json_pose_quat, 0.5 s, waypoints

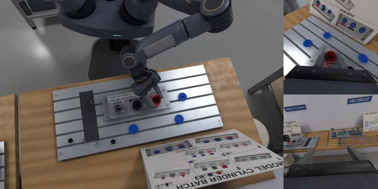R 237 -497 274, 91 30 -30, 31 -95 -2, 110. L 496 269 56, 44 53 -72, 77 -64 0, 39. Base. Camera 759 202 876, -32 1 -95, -10 99 4
{"right": {"position": [0.237, -0.497, 0.274], "rotation": [0.100, -0.796, -0.122, -0.585], "gripper": 0.110}, "left": {"position": [0.496, 0.269, 0.056], "rotation": [0.158, -0.839, -0.397, -0.338], "gripper": 0.039}, "base": [0.000, 0.000, 0.000]}

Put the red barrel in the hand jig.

{"left": {"position": [0.496, 0.268, 0.048], "rotation": [0.160, -0.838, -0.399, -0.336], "gripper": 0.000}}
